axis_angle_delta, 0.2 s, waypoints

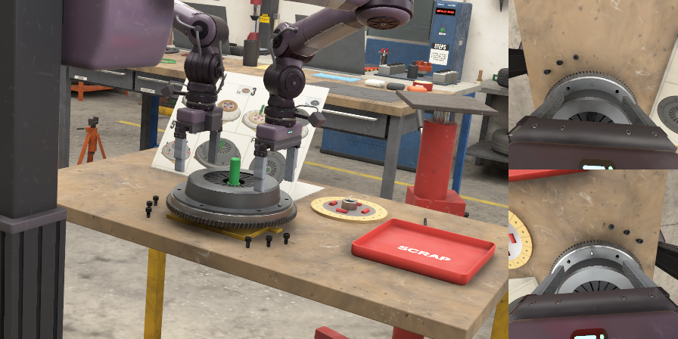R 411 -197 908, 0 0 -100, -100 1 0, 110. L 411 4 907, 0 0 -100, 100 -1 0, 110. Base. Camera -870 -909 1296, 83 50 -24, 53 -84 9

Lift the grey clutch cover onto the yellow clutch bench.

right position: 0.0 -0.1 -2.0
left position: 0.1 0.0 -2.0
base: 0.0 0.0 0.0
